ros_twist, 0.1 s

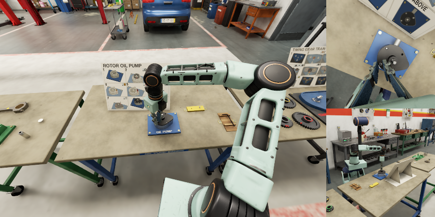R 361 260 84, 1 0 -100, 86 -51 1, 17. Base. Head 12 48. Camera -3 151 601, 66 14 -74, 21 -98 0

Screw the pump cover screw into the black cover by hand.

twist: {linear: {x: 0.000, y: 0.000, z: 0.000}, angular: {x: 0.00, y: 0.00, z: 0.03}}
gripper: {position: 0.000}
cmd_vel: {linear: {x: 0.000, y: 0.000}, angular: {z: 0.00}}
head: {pan: 0.00, tilt: 0.00}
